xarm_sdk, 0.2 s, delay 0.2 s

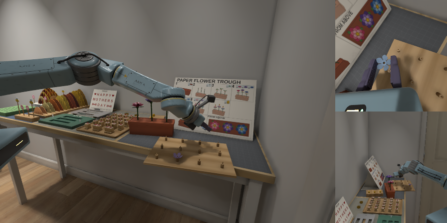R 878 -80 866, 78 0 -63, 1 -100 0, 32. Camera 538 -556 1084, 33 91 -26, 94 -34 2
arm.set_servo_cartesian([878.5, -79.9, 866.0, 179.8, -51.2, 0.5])
arm.set_gripper_position(374)

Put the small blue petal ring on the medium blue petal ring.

arm.set_servo_cartesian([829.2, -35.9, 902.1, 179.6, -50.8, 17.1])
arm.set_gripper_position(372)
